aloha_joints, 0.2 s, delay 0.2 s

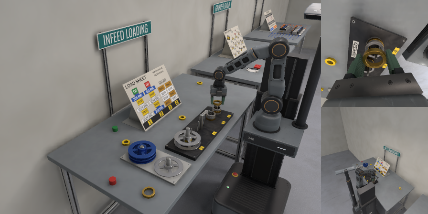R joints 78 -2 130 0 53 -108, 127 -301 99, 0 1 -100, -51 86 1, 55. Torso joints 448. Base. Camera 1470 205 824, -72 -50 -48, -57 82 -1
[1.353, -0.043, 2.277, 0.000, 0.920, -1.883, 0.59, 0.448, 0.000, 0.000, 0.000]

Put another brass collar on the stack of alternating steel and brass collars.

[1.356, 0.005, 2.311, 0.000, 0.838, -1.886, 0.44, 0.448, 0.000, 0.000, 0.000]
